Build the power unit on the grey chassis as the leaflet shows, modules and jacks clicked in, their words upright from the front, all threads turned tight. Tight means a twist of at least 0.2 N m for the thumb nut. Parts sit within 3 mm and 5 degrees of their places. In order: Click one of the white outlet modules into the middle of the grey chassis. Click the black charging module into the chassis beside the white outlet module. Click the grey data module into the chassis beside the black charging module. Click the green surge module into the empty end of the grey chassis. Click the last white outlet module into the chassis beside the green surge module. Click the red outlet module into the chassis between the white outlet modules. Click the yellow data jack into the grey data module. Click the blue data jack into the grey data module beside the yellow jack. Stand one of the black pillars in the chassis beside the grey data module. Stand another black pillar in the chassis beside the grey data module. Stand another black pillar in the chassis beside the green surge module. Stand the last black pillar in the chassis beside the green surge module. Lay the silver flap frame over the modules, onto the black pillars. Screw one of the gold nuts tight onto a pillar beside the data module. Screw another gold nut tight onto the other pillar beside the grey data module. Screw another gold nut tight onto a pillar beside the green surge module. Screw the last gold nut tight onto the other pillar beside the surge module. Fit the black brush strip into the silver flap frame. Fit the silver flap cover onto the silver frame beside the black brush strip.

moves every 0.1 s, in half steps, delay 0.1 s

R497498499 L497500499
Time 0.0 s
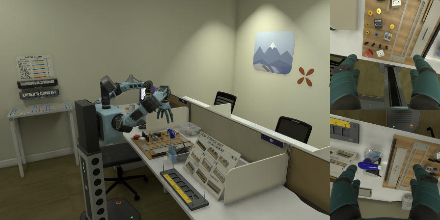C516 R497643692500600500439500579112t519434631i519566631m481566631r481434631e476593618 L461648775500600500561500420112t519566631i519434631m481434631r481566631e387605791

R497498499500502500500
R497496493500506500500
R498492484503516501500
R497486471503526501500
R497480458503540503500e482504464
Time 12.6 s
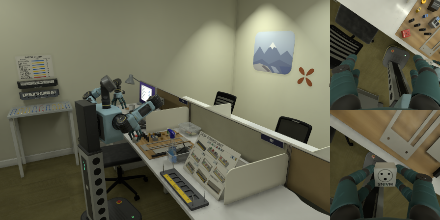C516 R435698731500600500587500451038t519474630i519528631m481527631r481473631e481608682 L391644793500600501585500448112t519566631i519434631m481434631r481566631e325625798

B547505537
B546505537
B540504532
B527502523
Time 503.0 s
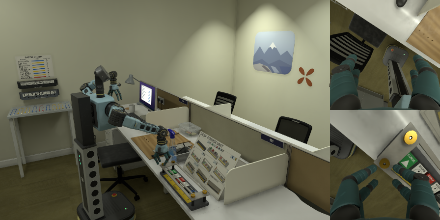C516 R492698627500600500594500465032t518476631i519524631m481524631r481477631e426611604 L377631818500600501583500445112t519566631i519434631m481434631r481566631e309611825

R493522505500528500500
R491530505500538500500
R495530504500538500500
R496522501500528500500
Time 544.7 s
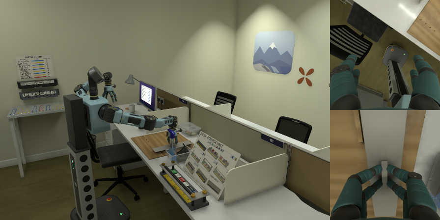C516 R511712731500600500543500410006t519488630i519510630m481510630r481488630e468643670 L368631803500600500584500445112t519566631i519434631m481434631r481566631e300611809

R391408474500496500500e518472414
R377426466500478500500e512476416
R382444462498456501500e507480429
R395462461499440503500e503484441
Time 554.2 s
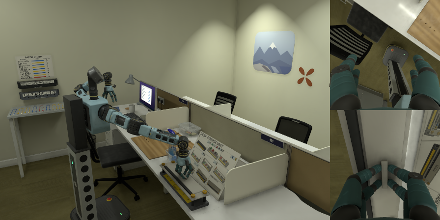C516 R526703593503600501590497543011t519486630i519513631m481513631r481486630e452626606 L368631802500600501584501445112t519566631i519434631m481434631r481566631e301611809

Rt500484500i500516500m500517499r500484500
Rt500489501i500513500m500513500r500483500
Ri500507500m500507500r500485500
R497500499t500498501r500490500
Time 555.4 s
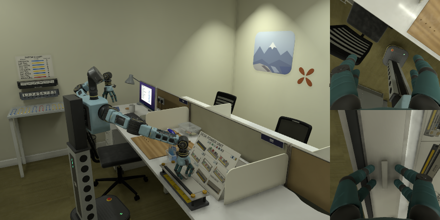C516 R526702593503600501590497543041t518471632i519528631m481528631r481473631e453626606 L368631802500600501584500445112t519566631i519434631m481434631r481566631e301611809

R484422493t500501499
R463404488
R434398479e425462439
R409404469e403460432
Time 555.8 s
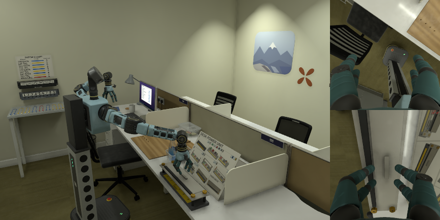C516 R524691592503600501590497543040t518472631i519528631m481528631r481472631e448623602 L369631802500600501584501445112t519566631i519434631m481434631r481566631e301611809

R389412462e389464434
R384422461
R389434462
R404444469
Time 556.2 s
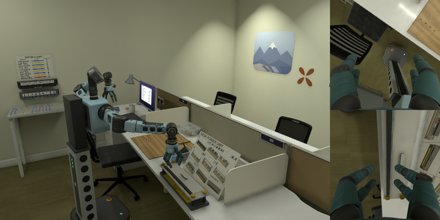C516 R508678587504600500590496543040t518472631i519528631m481528631r481472631e432616592 L368631802500600501584501445112t519566631i519434631m481434631r481566631e301611809

R422454475
R444468483
R466482490
hold
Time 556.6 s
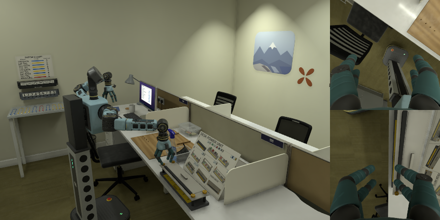C516 R496671583504600500590496543040t518472631i519528631m481528631r481472631e419613588 L368631802500600501584501445112t519566631i519434631m481434631r481566631e301611809

hold
hold
R498498501
hold
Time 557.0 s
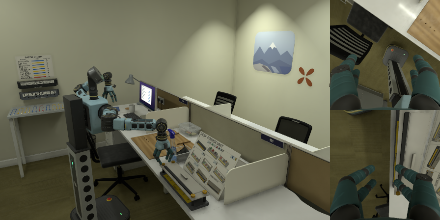C516 R495671583503600501590497543040t518472631i519528631m481528631r481472631e417613588 L368631802500600501584501445112t519566631i519434631m481434631r481566631e301611809

hold
hold
hold
hold
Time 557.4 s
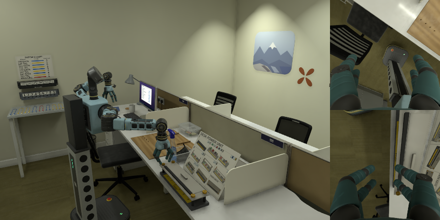C516 R495670583503600501590497543040t518472631i519528631m481528631r481472631e417613588 L368631802500600501584501445112t519566631i519434631m481434631r481566631e301611809

hold
hold
hold
hold
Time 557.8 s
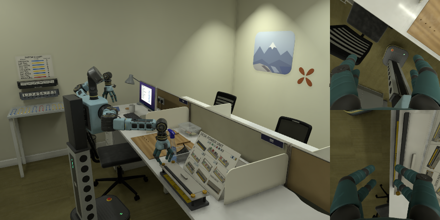C516 R495670583503600501590497543040t518472631i519528631m481528631r481472631e417613588 L368631802500600501584501445112t519566631i519434631m481434631r481566631e301611809

done
